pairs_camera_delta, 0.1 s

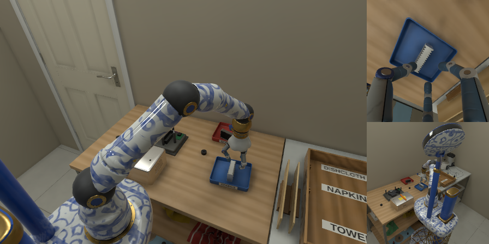R 233 166 961, 6 79 61, 95 14 -28, 51, tips 0 -34 146, 29 17 146, -29 17 146. Base. Camera 828, -5 -80 -60

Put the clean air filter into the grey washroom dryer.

position x=-1 y=+3 z=+1 rotation rx=-0.4 ry=+0.3 rz=+0.6 grip=-1 thumb thumb_x=+0 thumb_y=-1 thumb_z=+0 index index_x=-1 index_y=+0 index_z=+0 middle middle_x=+1 middle_y=+0 middle_z=+0 | base forward=+0 left=+0 turn_left=+0.0
